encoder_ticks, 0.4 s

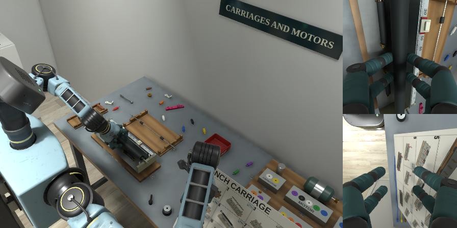R joints 108 91 -91 119 -82 105 -150, 364 -391 240, 0 0 -100, 100 -1 0, 44, tips 18 -30 131, 19 30 131, -19 30 131, -19 -30 131. L joints 83 44 -103 131 -135 81 94, 431 107 91, 50 0 -87, 87 -1 50, 17, tips 19 16 130, 19 -17 130, -19 -17 130, -19 16 130. Torso joints 704. Base. Camera -60 -666 1039, 54 52 -66, 71 -71 3
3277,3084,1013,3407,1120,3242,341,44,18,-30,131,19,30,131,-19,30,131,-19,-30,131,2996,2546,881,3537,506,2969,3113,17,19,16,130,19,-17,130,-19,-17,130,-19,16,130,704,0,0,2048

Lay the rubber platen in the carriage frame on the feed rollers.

3277,3085,1013,3408,1120,3242,341,45,18,-31,131,19,30,131,-19,30,131,-19,-30,131,2990,2544,874,3531,496,2965,3110,2,19,4,125,19,4,121,-19,3,121,-19,-3,121,704,0,0,2048
